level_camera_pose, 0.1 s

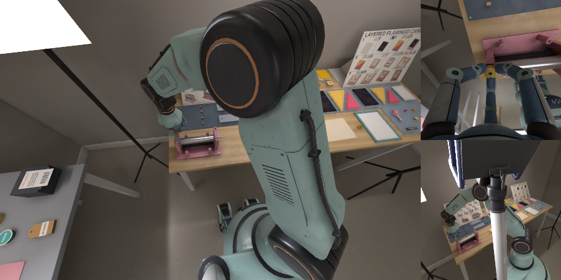R -154 559 347, 0 100 -1, 87 0 -50, 17, tips 0 -17 147, 14 9 146, -15 8 146. Base. Camera 694, 0 88 48, 100 0 0
R461640337500600499587500450017t500500500i500500500m500500500 B500500500

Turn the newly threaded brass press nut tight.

R461639337500600499589500454018t500498500i502501500m498501500
